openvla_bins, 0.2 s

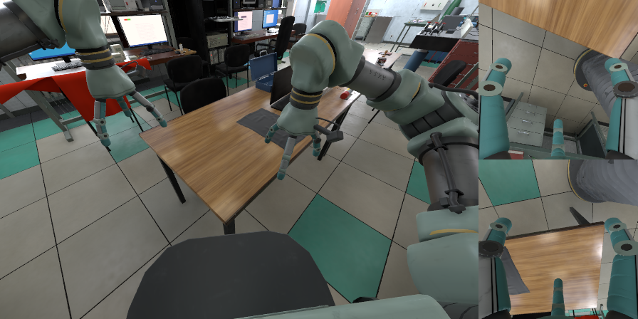R 137 -15 447, 0 71 71, -99 7 -7, 142, tips 0 -82 147, 71 41 147, -71 41 147. L -301 -99 452, 0 71 71, 99 -7 7, 142, tips 0 82 147, 71 -41 147, -71 -41 147. Base. Head -6 45. Camera 1303, 0 -71 -71

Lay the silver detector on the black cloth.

128 128 128 128 128 128 255 128 128 128 128 128 128 128 128 128 128 128 128 128 128 128 255 128 128 128 128 128 128 128 128 128 134 79 149 128 128
